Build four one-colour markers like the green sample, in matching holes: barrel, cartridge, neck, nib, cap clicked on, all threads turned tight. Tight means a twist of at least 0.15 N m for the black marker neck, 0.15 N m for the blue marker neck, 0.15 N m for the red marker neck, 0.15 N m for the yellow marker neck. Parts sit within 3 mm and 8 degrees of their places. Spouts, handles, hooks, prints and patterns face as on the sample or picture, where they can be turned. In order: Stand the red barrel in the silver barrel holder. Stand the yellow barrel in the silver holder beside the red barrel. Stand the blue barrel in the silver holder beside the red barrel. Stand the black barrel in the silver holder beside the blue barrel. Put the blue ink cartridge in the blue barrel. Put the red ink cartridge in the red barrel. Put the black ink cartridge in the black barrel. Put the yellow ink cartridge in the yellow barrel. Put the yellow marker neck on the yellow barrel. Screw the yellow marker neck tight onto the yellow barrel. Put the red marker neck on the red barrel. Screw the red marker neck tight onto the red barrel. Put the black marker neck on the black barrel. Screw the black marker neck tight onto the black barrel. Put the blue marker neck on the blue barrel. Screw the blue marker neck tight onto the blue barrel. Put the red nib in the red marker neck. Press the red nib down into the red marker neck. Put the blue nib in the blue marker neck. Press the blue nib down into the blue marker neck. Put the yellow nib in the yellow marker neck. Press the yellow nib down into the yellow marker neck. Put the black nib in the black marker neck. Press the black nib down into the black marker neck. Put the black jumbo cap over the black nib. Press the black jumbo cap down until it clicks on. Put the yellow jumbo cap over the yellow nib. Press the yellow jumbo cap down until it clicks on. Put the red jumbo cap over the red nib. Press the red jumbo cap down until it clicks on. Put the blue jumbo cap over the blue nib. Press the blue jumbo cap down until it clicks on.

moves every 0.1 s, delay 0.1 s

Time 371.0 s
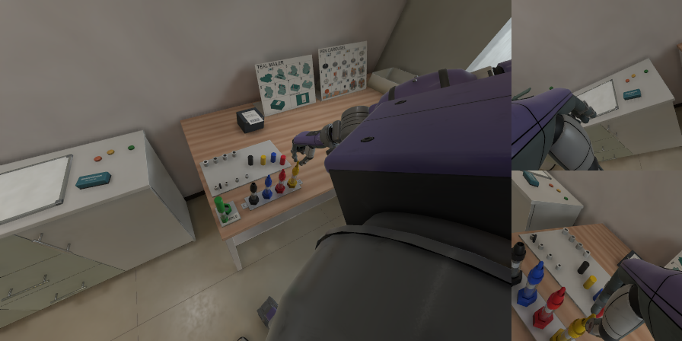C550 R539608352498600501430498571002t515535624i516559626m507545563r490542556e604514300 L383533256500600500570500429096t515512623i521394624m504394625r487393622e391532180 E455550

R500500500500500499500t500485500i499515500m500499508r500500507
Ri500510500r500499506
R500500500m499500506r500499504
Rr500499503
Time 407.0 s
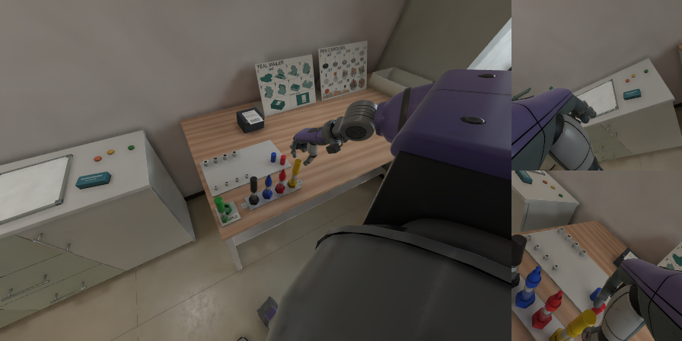C550 R540604350499600501433499575019t515523624i515570626m507543568r490541560e610524290 L383533256500600500570500429096t515512623i521394624m504394625r487393622e391532180 E455550

R507503492m500500502r500499504e503501491
R504505496499500500500m499500502
R501506499r500500501
R500506500r500500501
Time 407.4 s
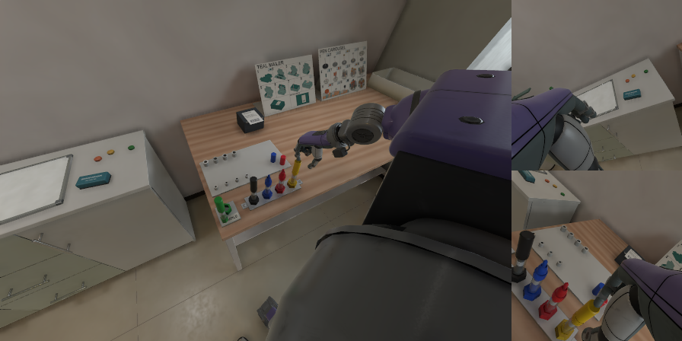C550 R543605347500600500433500575019t515523624i515571626m507543573r490540565e611524287 L383533256500600500570500429096t515512623i521394624m504394625r487393622e391532180 E455550

R501507500
R502508500
R502509500i499501500
R502511499
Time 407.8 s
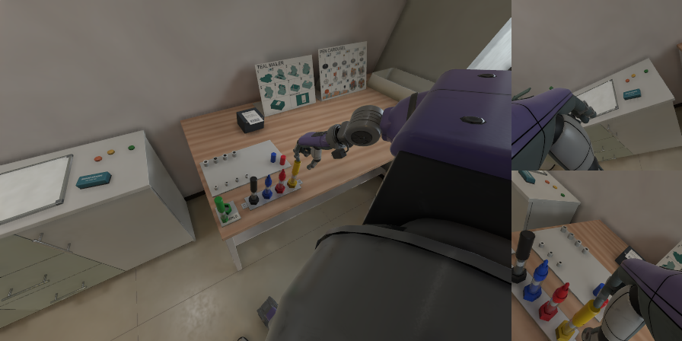C550 R542606348499600501433498574018t515523624i516569625m506543574r490540566e611525288 L383534256500600500570500429096t515512623i521394624m504394625r487393622e391532181 E455550

R502513499
Ri499503502
Ri499505502
Ri499506503
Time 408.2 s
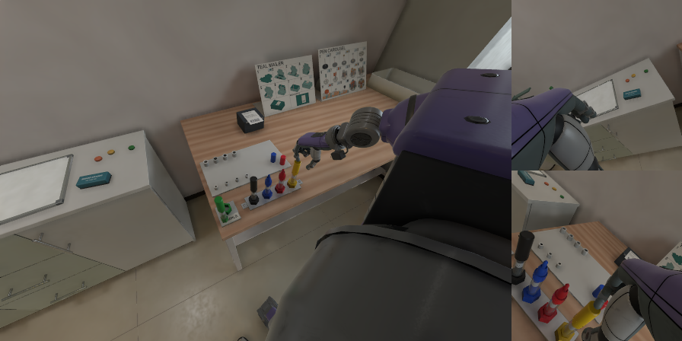C550 R542606348497600502433497574017t515523624i515567624m506543574r490540566e611525288 L383534256500600500570500429096t515512623i521394624m504394625r487393622e391532181 E455550

hold
Ri499507503
Rt500499500i500509502
R504510499i500509502
R504506499i500509501
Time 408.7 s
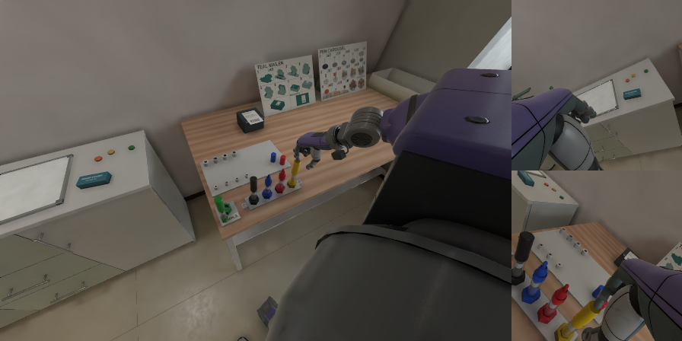C550 R542606348497600503433496574018t515523624i515568625m506543574r490540566e611525288 L383534256500600500570500429096t515512623i521394624m504394625r487393622e391532181 E455550

R503500499
R501493501498501497500
R498488506499502498500
R496489512499504499500i500496499
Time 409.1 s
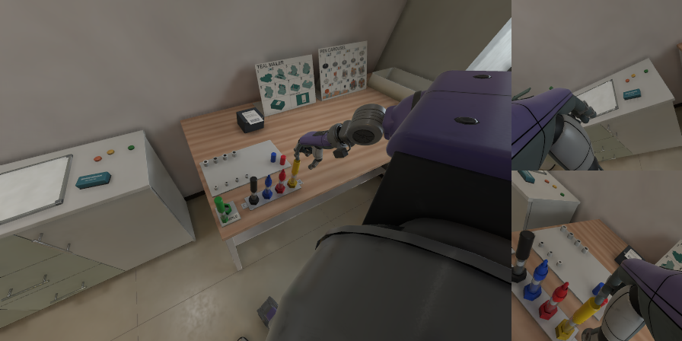C550 R543604347500600501434499575023t515522624i515577626m506543574r490540566e611523287 L383533256500600500570500429096t515512623i521394624m504394625r487393622e391532180 E455550

R492497526500507500500i500495499e493512519
R488506539500510500500i500495499
R486514545500510500500
R485519546500510500500
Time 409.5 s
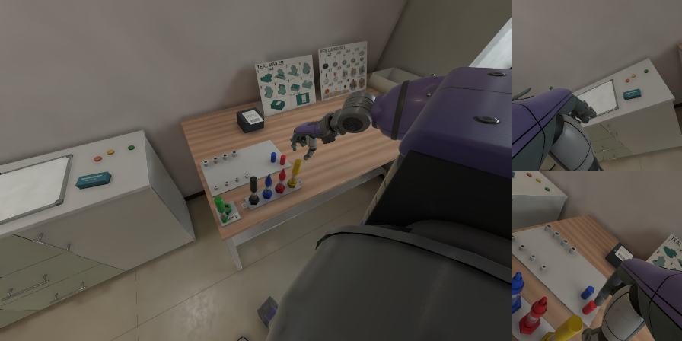C550 R540603358500600500442500581021t515522624i515573625m506543574r490540566e608527295 L383533256500600500570500429096t515512623i521394624m504394625r487393622e391532180 E455550

R486524544501511500500
R487529540501511500500
R491534527501510500500
R496537514501510499500
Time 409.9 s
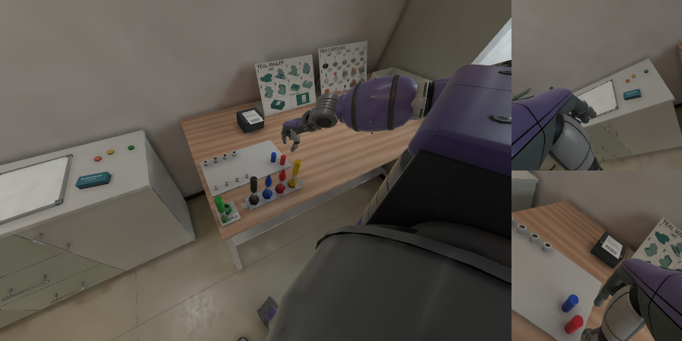C550 R533613378500600500455500590021t515522624i515572625m506543574r490540566e596531313 L384533256500600500570500429096t515512623i521394624m504394625r487393622e391532180 E455550

R499532505501508500500
R500524500500506500500
R500513499
R501504500
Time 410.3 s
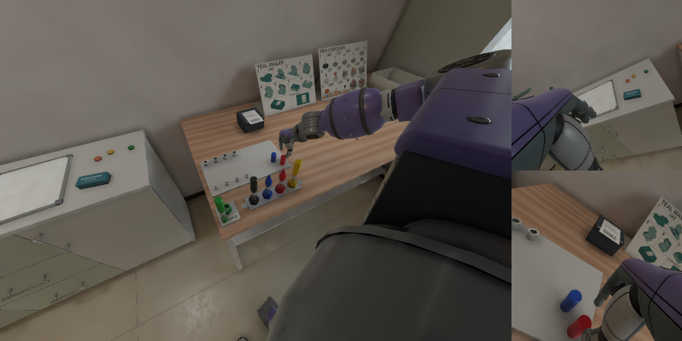C550 R532627381500600500467500594021t515522624i515572625m506543574r490540566e588534321 L384533256500600500570500429096t515512623i521394624m504394625r487393622e391532180 E455550

hold
hold
R500506500
R500512500
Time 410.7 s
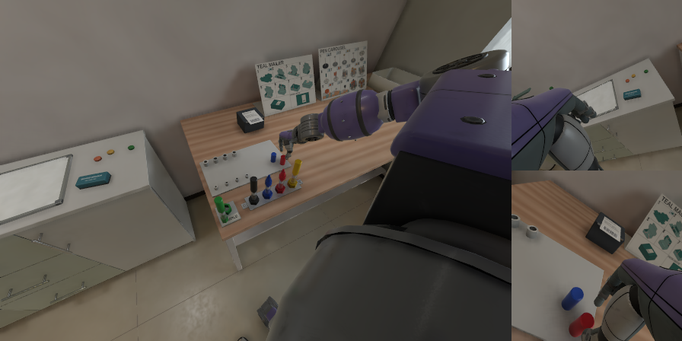C550 R532628381500600500467500595021t515522624i515572625m506543574r490540566e588534321 L383533256500600500570500429096t515512623i521394624m504394625r487393622e391532180 E455550

R500513500
R500513499
R500510499
R500508500
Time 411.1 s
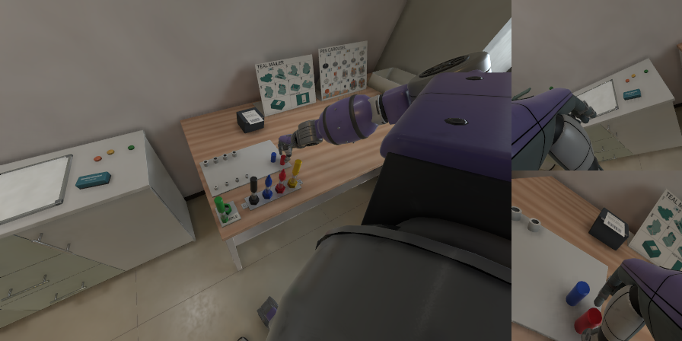C550 R532633381500600500467500594021t515522624i515572625m506543574r490540566e585535323 L383533256500600500570500429096t515512623i521394624m504394625r487393622e391532180 E455550

hold
hold
hold
Rt500504500i500495500
hold
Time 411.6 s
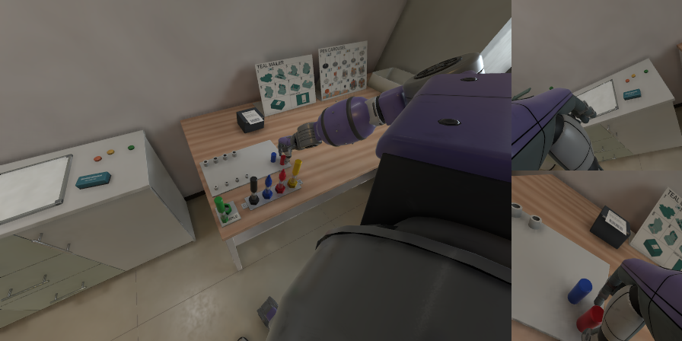C550 R532635381500600500467500594020t515522624i515572625m506543574r490540566e584536324 L383533256500600500570500429096t515512623i521394624m504394625r487393622e391532180 E455550

Rt500504500
Rt500504500i500495500
Rt500504500i500495500
Rt500504500i500495500
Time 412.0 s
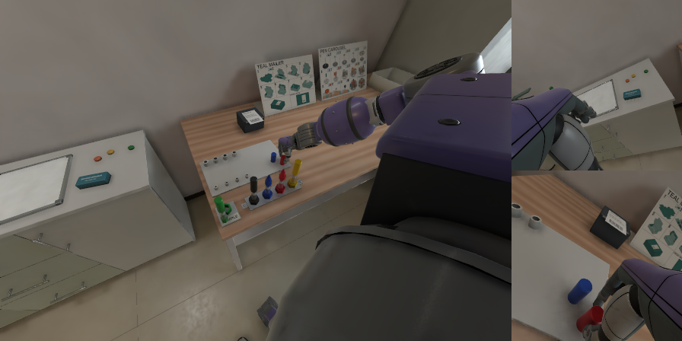C550 R532635381500600500467500594012t515527624i515567625m506543574r490540566e584536324 L383533256500600500570500429096t515512623i521394624m504394625r487393622e391532180 E455550

Rt500501500i500497500
Rt500504499i500495499r500500499
Rt501509497i501491497m500500498r500500497
Rt501513496i502488496m501500497
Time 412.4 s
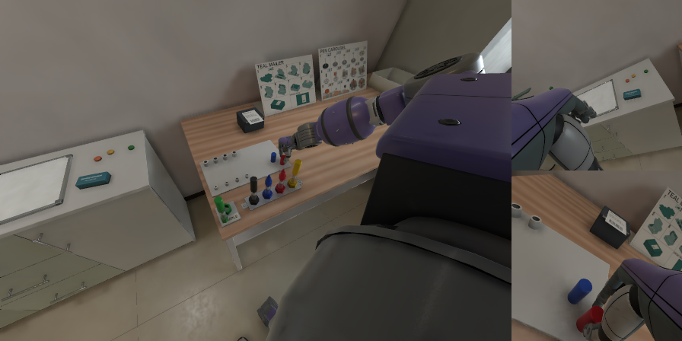C550 R532635381500600500467500594010t515529624i515564626m506543574r490540566e584536324 L383533256500600500570500429096t515512623i521394624m504394625r487393622e391532180 E455550

R500496500r500500497
R500489500501498500500t501512497i502488497m500500497r500500497
R500479498501497500500m500500497
R500470494500496500500i501488496m500500497r500500497
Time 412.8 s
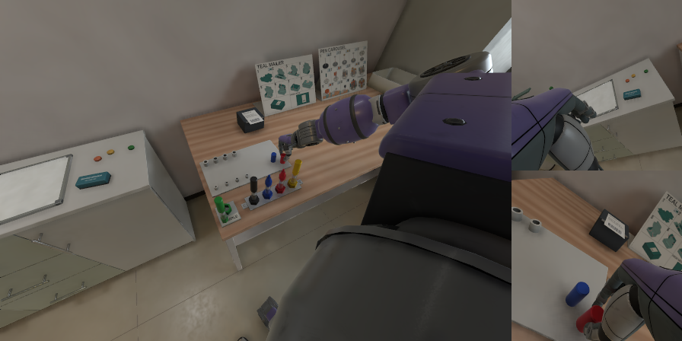C550 R532631381500600501465499594009t515530624i516564625m506543570r490540562e586535323 L383533256500600500570500429096t515512623i521394624m504394625r487393622e391532180 E455550

R498465486500495500500
R496465476500494500500m500500497r500501497
R494467468500494500500e525496475
R493468463500494501500
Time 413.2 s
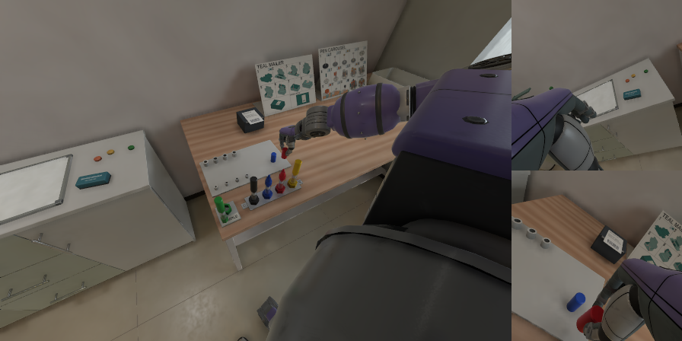C550 R531616373500600501458499591009t515530624i515563625m507543567r490541558e594531315 L383533256500600500570500429096t515512623i521394624m504394625r487393622e391532180 E455550

R493472462500495501500m500500497r500501498
R494474461500495500500
R494476462500495500500
R494481465500494500500m500502499r500501499
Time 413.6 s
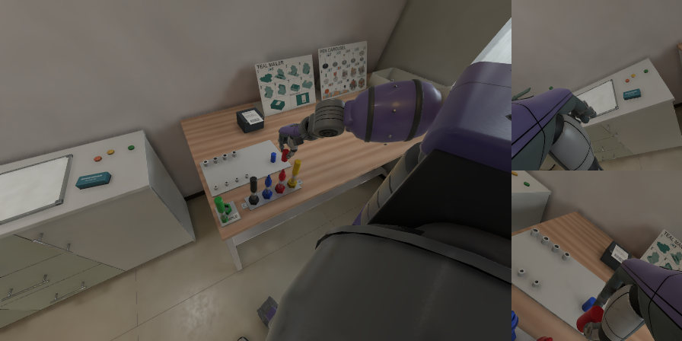C550 R528605359499600502452498588009t515530624i515563625m507543564r490542556e603530304 L383533256500600500570500429096t515512623i521394624m504394625r487393622e391532180 E455550

R495490472499495500500
R496500481499496500500
R498505490
hold
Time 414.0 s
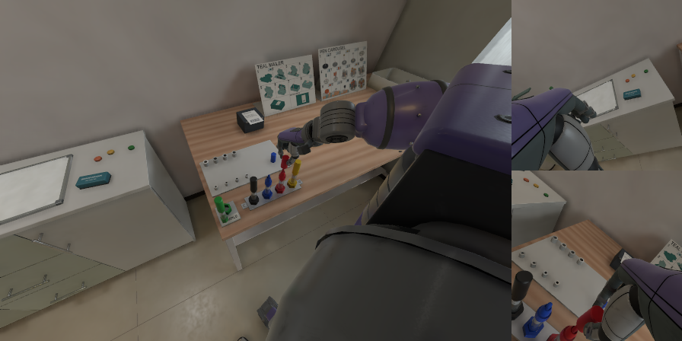C550 R526601346499600502445498584010t515530624i515563625m507545563r490543556e606529298 L383533256500600500570500429096t515512623i521394624m504394625r487393622e391532180 E455550

R500501499
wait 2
R500506500
R500512500499499500500
R500515501e497505505
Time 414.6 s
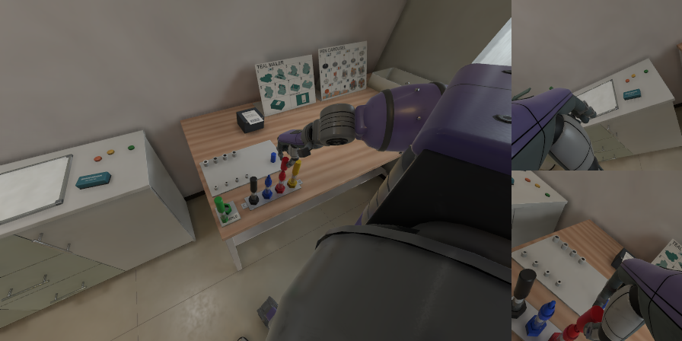C550 R526602345499600502445498584010t515530624i515563625m507545563r490543556e606529298 L383533256500600500570500429096t515512623i521394624m504394625r487393622e391532180 E455550

R500516501
R499514500
R500511499
R500507500
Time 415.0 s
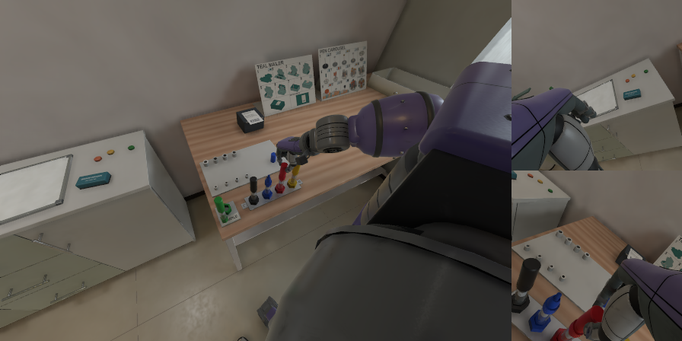C550 R526609345499600501445499583010t515530624i515563625m507545563r490543556e605531301 L383533256500600500570500429096t515512623i521394624m504394625r487393622e391532180 E455550

R500505500t500513497
hold
hold
hold
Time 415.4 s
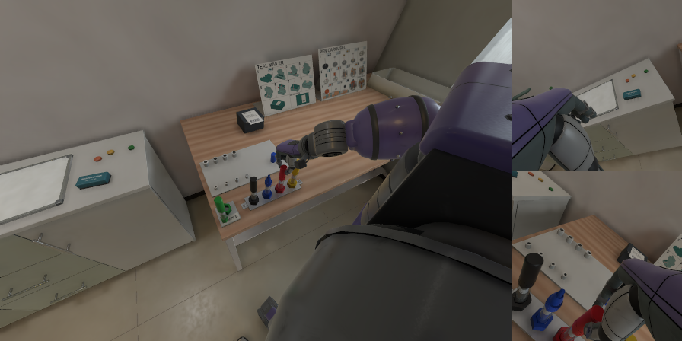C550 R526611345499600501444499583009t515530624i515563625m507545563r490543556e604531302 L383533256500600500570500429096t515512623i521394624m504394625r487393622e391532180 E455550

Rt500509498i501491498
R500499501t500503499i500497499
Rt500499500i500501500
R500499500t500499500i500501500
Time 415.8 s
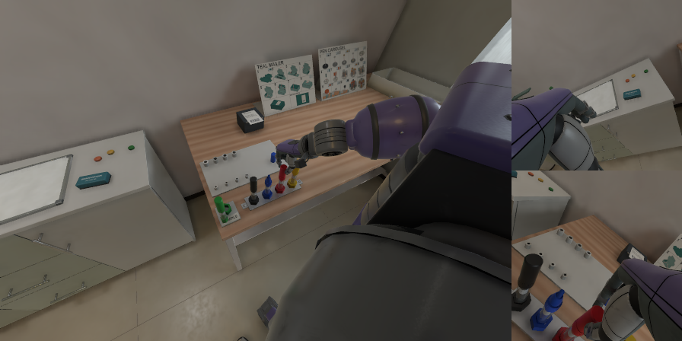C550 R526611345499600501444499583011t515529624i515565625m507545563r490543556e604531302 L383533256500600500570500429096t515512623i521394624m504394625r487393622e391532180 E455550

R500495500500498500500t500498500i500501500
R500490500500496500500t500498500i500502500
R501487499500496500500t500496500i500504500
R502487498500496500500t500496500i500503500m500499502r500499502
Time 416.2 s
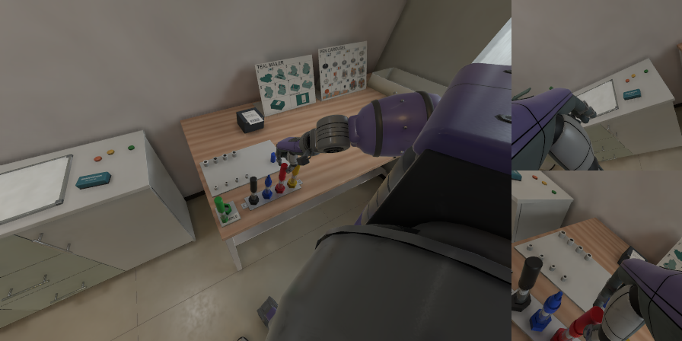C550 R526608345499600501441499581014t514527624i515567625m507545563r490543556e605530301 L383533256500600500570500429096t515512623i521394624m504394625r487393622e391532180 E455550

R505491495499496499500i500502500m500499505r500499505
R507495492499495499500i500501500m500498507r500498507
R508499492500495500500m500499507r500498506
R507503493500496500500t501500500m500500503r500499505
